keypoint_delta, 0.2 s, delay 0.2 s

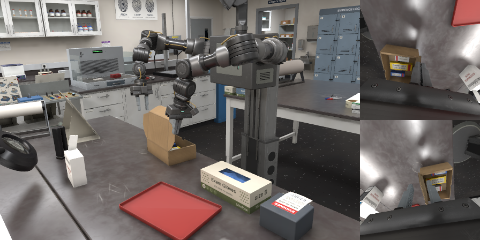R -213 356 1489, 6 97 -25, 86 8 51, 34. L -35 395 1191, -22 96 14, -85 -12 -51, 2. Base. Camera 582, -1 28 96, 100 4 0

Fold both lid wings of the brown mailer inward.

R499540487502499500501499502 L500500499504500504496499500 B500500500
